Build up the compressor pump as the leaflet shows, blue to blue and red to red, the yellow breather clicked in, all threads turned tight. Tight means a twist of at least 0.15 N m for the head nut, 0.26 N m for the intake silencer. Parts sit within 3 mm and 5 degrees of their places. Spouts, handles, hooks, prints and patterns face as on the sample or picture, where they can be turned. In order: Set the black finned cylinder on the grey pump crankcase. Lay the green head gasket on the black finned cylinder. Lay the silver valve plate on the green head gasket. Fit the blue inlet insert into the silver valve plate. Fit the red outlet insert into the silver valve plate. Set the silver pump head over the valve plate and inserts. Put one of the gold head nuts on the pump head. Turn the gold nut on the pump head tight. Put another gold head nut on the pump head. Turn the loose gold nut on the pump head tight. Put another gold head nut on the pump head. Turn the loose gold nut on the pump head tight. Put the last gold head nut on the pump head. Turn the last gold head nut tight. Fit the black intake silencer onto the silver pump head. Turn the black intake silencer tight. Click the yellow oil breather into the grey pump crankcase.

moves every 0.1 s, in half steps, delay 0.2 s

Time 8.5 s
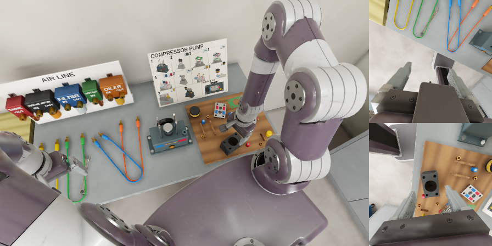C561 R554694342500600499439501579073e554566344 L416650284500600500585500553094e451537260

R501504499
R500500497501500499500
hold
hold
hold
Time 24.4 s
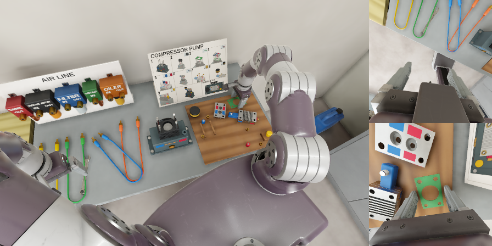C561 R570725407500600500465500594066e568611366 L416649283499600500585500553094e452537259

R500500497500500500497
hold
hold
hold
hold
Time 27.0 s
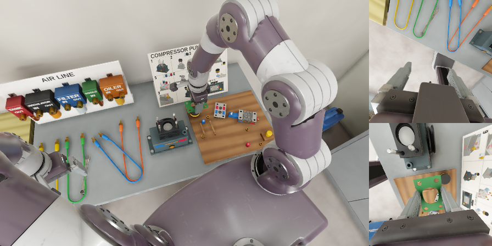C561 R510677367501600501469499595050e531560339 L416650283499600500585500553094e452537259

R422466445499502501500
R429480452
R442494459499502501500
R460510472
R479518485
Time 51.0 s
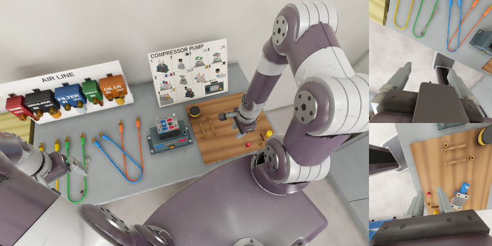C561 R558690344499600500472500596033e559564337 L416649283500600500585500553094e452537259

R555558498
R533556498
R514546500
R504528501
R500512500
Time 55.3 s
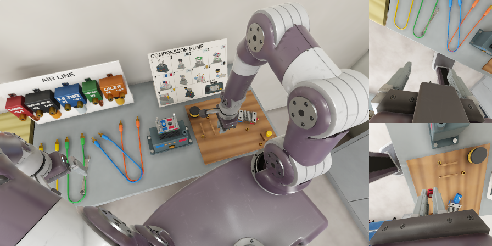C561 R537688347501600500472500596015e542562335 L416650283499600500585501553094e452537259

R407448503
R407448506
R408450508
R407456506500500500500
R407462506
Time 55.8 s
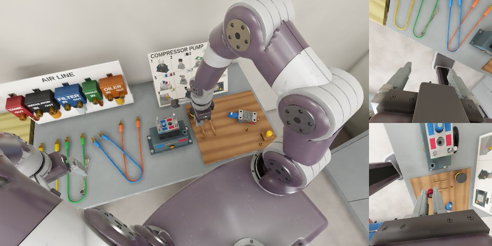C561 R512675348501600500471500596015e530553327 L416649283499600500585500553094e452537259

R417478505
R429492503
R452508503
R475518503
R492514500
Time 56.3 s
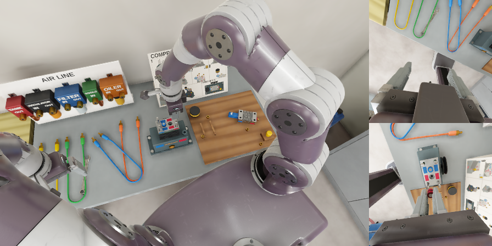C561 R489667350501600500471500596015e521554323 L415650283499600500585500553094e452537259

hold
hold
hold
hold
R503510500
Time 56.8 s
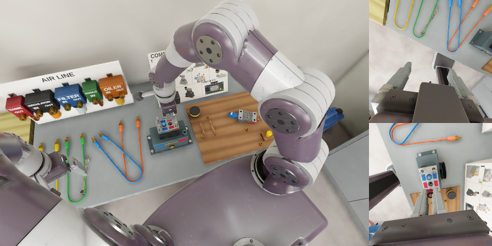C561 R485670350501600500471500596015e518557324 L416650283500600500585500553094e452537259

R503522500
R500530500500500503500
R501532499
R503534500
R503534500
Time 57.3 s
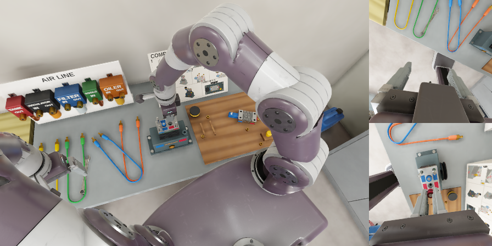C561 R485674350500600500471500596015e517560326 L416650283500600500585500553094e452537259

R501524499
R501516499
R501512499
R503510500
R503510500
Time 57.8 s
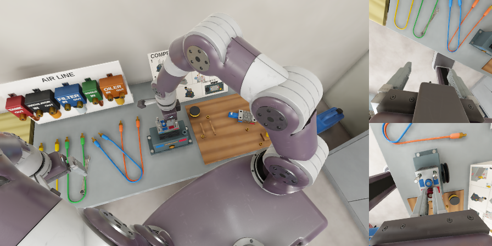C561 R485682350500600500471500596015e514565328 L416650283500600500585500553094e452537259

R501510499
hold
hold
R503502497500500500511
hold
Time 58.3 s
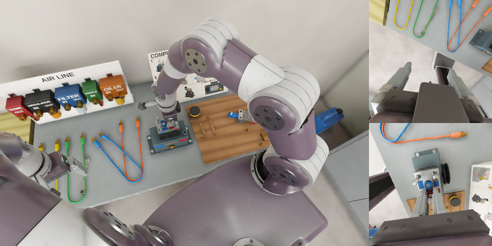C561 R485684351500600500472500596015e513567328 L416650283500600500585500553094e452537259

hold
R503498500
R503494500
R503478500
R503458500
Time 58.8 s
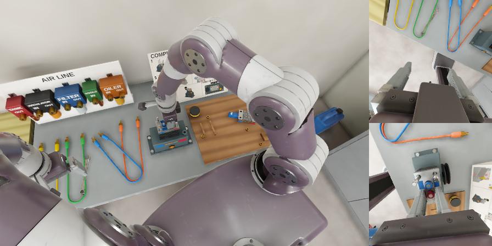C561 R485685350500600500471500596026e513567328 L415650283500600500585500553094e452537259

R504440499
R506432500500500500540
R521444504500502500540
R543466511499506499540
R562496519499510499511
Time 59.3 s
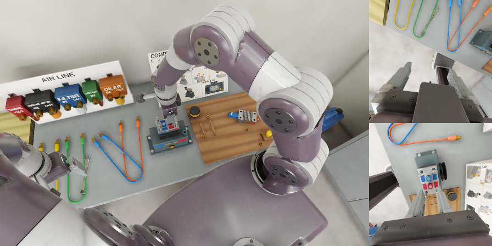C561 R486672351499600501472499596047e518559325 L416650283500600500585500553094e452537259

R579520525500512500500
R591530528500512500500
R595532529500512500500
R598534529501514499500
R599534528501514499500
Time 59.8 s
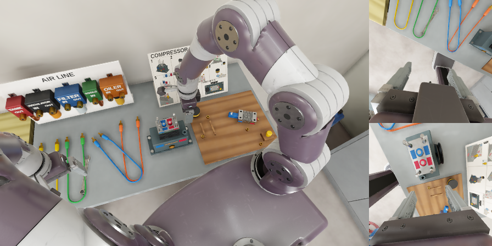C561 R505674357499600500481500598073e527556329 L416650283500600500585500553094e452537259

R598532529501514499500
R598534529501514499500
R598534529501514499500
R598534529501514499500
R599534530501514499500
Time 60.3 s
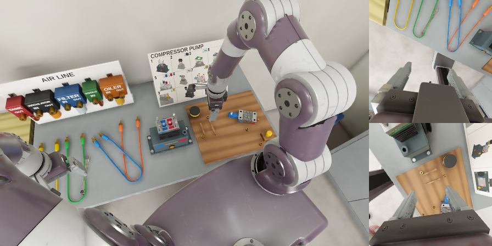C561 R531683366499600500494500600073e540560340 L416650283500600500585500553094e452537259

R599534530501514499500
R596532530501514499500
R596532530501514499500
R599534530501514499500
R595534529500514497500
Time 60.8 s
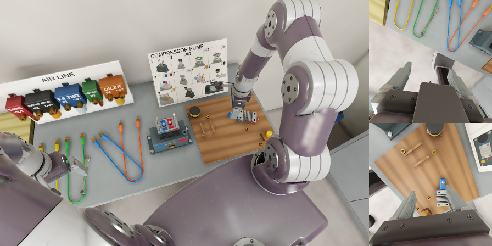C561 R557693374499600500507500600073e557568350 L416649283500600500585500553094e452537259

R584534526500512497500
R569534521501510499500
R544534512
R518532504501502499500
R504520501
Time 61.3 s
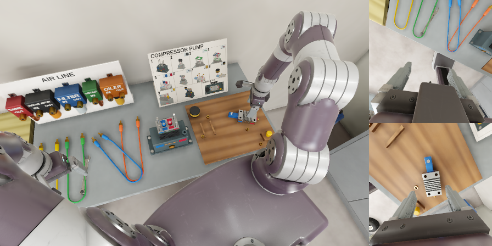C561 R578702381499600500518500598073e574579355 L416649283499600500585500553094e452537259

hold
hold
hold
hold
hold
R500516497
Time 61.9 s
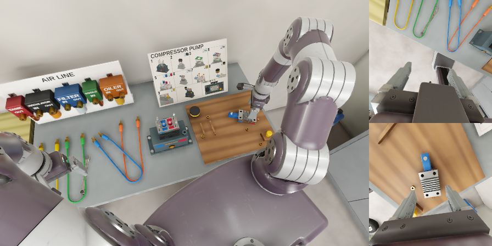C561 R580706382500600500519500598073e576583356 L416649283499600500585500553094e452537259

R499534499
R499544499
R499544499
R499540499
R501534499501500499500
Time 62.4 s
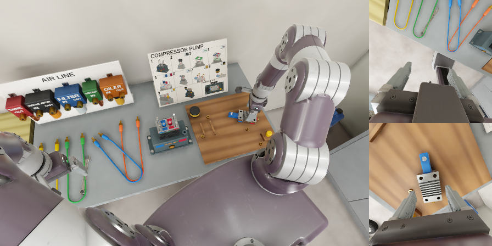C561 R579714382500600500519500598073e576589358 L416649283499600500585500553094e452537259

R501528499
R500524497
R500512497
hold
R500498500
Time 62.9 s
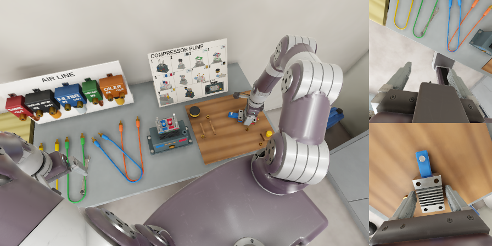C561 R579723382500600500519500598073e576598360 L416649283499600500585500553094e452537259

R499498499500500500460
R500498497500500500460
R500498497500500500460
R501498499500500500490
R501498499500500500490
R501498499500500500490
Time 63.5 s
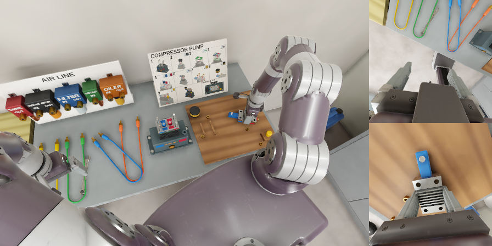C561 R579723382500600500519500598057e576599360 L416649283499600500585500553094e452537259

hold
hold
R499498499
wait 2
R501480499
R500460497
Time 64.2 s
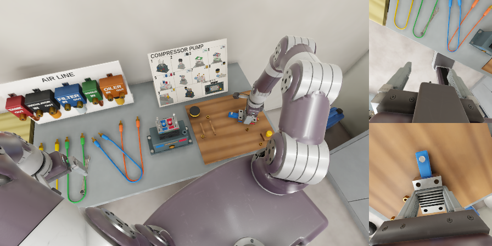C561 R579723382500600500519500598057e576599360 L416649283499600500585500553094e452537259

R493442496
R480430492500498500500
R459428485500494500500
R438434478500490500500
R425440474500488500500
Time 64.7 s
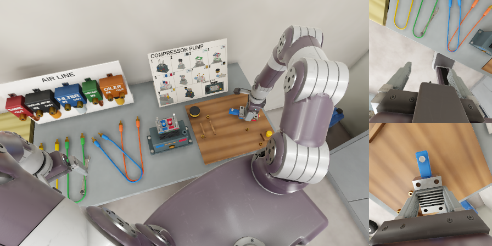C561 R578712381501600500518500598057e574588358 L416649283499600500585501553094e452537259

R416442471499488501500
R414442471499488501500
R415444469499486501500
R415444469499486501500
R415444469500488503500
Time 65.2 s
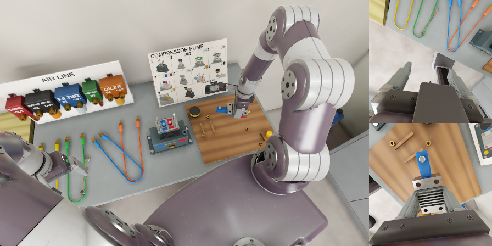C561 R558696375501600500508500600057e559573352 L416649283499600500585501553094e452537259

R415444469501488501500
R415444469500486500500
R414442471499486501500
R415442472499488501500
R416444471499488501500
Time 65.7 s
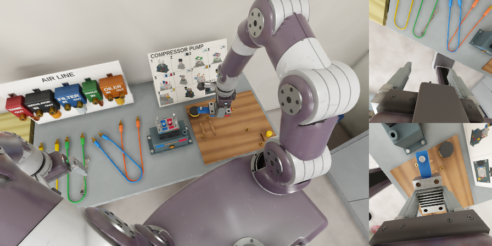C561 R535682367501600501495499600057e544560341 L416649283499600500585501553094e452537259

R416444471500486503500
R414450471500486503500
R409458469499486501500
R405470468500488500500
R404482470501488501500
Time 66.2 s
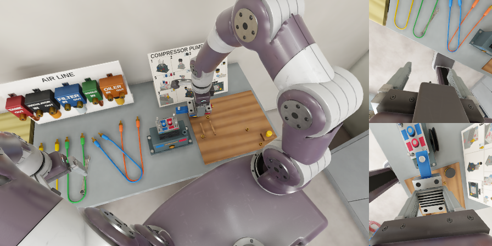C561 R512668359501600501483500599057e534551329 L416650283499600500585501553094e452537259

R415492472500488503500
R431498476499490501500
R456506485499494501500
R477514492
R491512494500498503500
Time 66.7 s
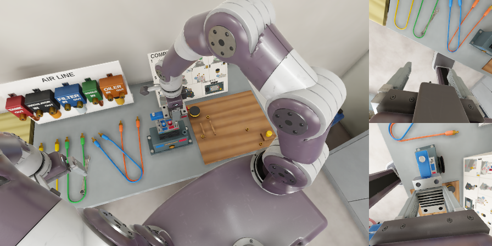C561 R489665352501600500473500596057e522553323 L415650283500600500585500553094e452537259

R499502499
hold
hold
R491504494
R482514493
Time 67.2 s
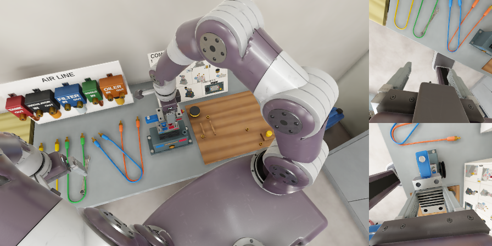C561 R485668350500600500471500596057e520555323 L416650283500600500585500553094e452537259

R486516494
R494514497
R500514497
R503512497
R503514500
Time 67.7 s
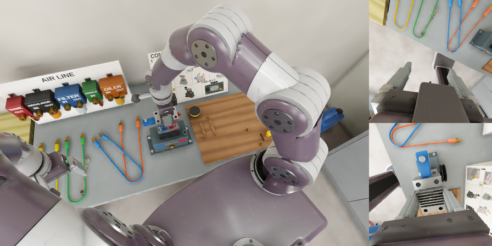C561 R482672350501600500471500596057e516559324 L415650283500600500585500553094e452537259

R503516500
R501516499
R501514499
R503508497
hold
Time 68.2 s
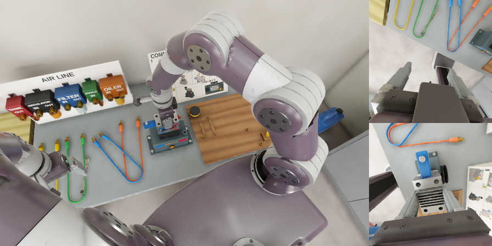C561 R482678350501600500471500596057e514562325 L415650283500600500585500553094e452537259

hold
hold
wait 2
R501508499
R501520499
R501518499
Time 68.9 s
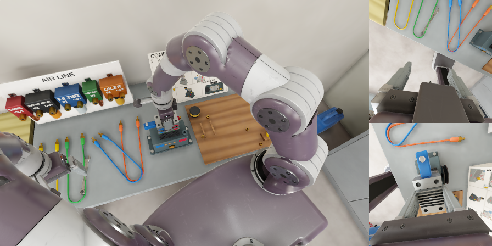C561 R482679349500600500471500596057e514563326 L416650283500600500585500553094e452537259

R501510499
R501502499
hold
hold
R501500499500500500513
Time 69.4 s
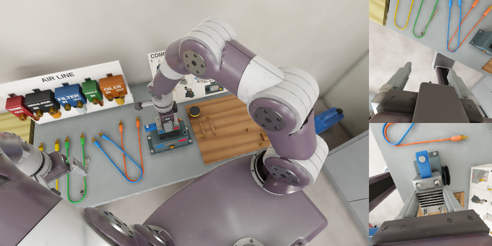C561 R482683349500600500471500596057e512567327 L416650283500600500585500553094e452537259

hold
hold
hold
R504488499
R504470499
